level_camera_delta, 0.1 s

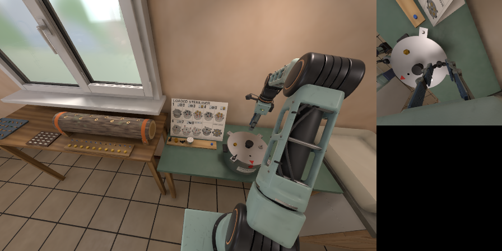R 393 548 544, 0 100 0, 43 0 90, 40. Base. Camera 797, 0 71 70, 100 0 0

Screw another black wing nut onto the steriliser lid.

R550495495500496499490 B500500500
